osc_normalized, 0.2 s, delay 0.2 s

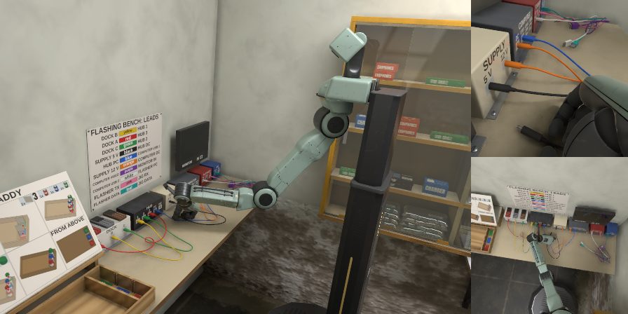R 662 217 -2, 44 3 -90, -9 -99 -7, 6, tips 22 38 129, 24 74 130, 8 52 90, -14 48 79. Base. Camera -286 1391 817, 47 -83 -31, -85 -51 7

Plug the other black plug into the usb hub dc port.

[0.000, 0.000, 0.000, 0.000, 0.000, 0.000, 1.00, 0.001, 0.011, 0.000, 0.005, -0.023, 0.002, 0.000, 0.000, 0.000, 0.000, 0.000, 0.000, 0.000, 0.000, 0.000]
